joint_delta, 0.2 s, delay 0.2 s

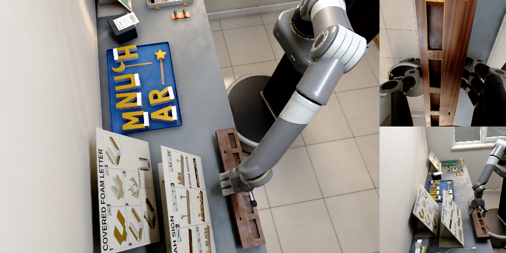R joints -52 58 -14 78 2 54 30, 542 440 65, 0 0 -100, 98 -22 0, 84, tips 0 -55 176, 30 52 178, 0 52 178, -30 52 178. Torso joints 825. Base. Camera 787 500 1125, -14 -32 -94, -92 38 0

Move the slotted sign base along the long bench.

R501510502499506489506485t500531494i500481498m500481498r500481498
